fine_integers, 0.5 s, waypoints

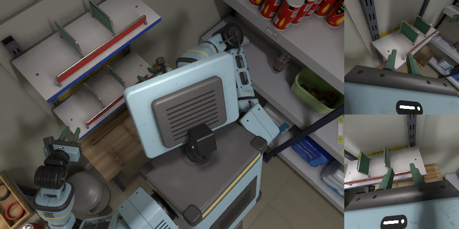R 456 -108 459, 82 1 -58, 2 -100 0, 44. L 471 238 432, 57 -68 -45, -77 -64 -1, 28. Base. Camera 23 248 1417, 23 -30 -92, -70 -72 6
45637,-10755,45895,-27877,-272,-14408,4401,47058,23765,43213,21316,-10128,13132,2818,0,0,0

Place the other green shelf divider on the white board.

done
